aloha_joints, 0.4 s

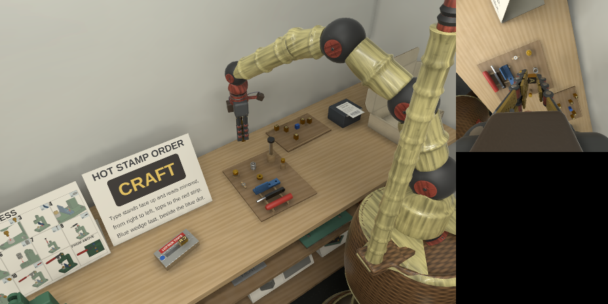R joints -30 26 24 74 -2 55 -49, 621 333 235, 4 -2 -100, 99 -16 4, 19. Torso joints 289. Base. Camera -419 681 1113, 72 -20 -66, -34 -94 -9
[-0.527, 0.459, 0.412, 1.290, -0.040, 0.952, -0.856, 0.14, 0.289, 0.000, 0.000, 0.000]

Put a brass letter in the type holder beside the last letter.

[-0.699, 0.452, 0.416, 1.297, -0.041, 0.943, -0.820, 0.00, 0.289, 0.000, 0.000, 0.000]
